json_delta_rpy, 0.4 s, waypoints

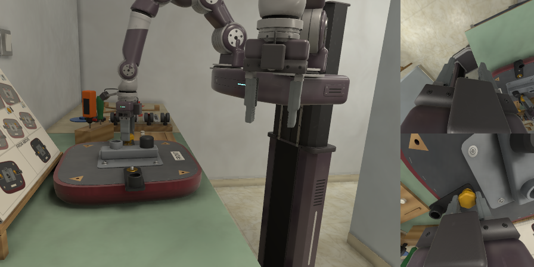R 424 -209 899, 0 0 -100, 47 88 0, 39. L 298 404 1073, 0 1 -100, 70 -71 0, 58. Base. Camera 606 806 1156, -40 -89 -23, -92 40 4

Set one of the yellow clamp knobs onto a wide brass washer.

{"right": {"position": {"x": -0.3, "y": 0.0, "z": -4.0}, "rotation": {"roll": -0.1, "pitch": 0.2, "yaw": -0.1}, "grip": 0.35}, "left": {"position": {"x": -0.2, "y": 0.2, "z": 0.0}}, "base": {"forward": 0.1, "left": -0.2, "turn_left": 0.0}}
